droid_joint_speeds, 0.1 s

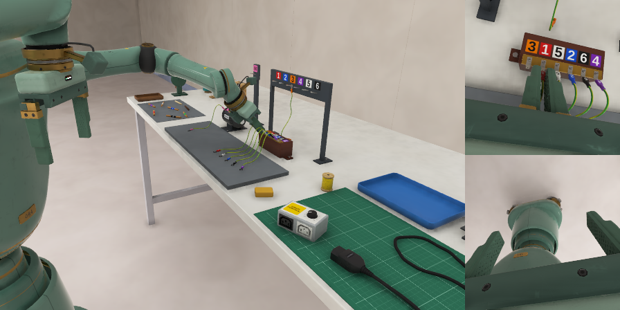R joints 130 41 -83 125 -103 121 -135, 388 -141 215, 0 0 -100, 0 -100 0, 110. L joints 111 53 -106 85 76 -77 -82, 695 428 63, 54 36 -76, 55 -84 -1, 7. Torso joints 199. Base. Camera 718 -647 416, -10 92 -38, 99 10 0

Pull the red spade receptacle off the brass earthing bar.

[0.00, -0.01, -0.01, -0.02, -0.01, 0.00, -0.01, 0.00, 0.02, -0.03, 0.03, -0.09, 0.06, 0.00, -0.09, 1.00, -0.001, -0.004, -0.002, 0.01]
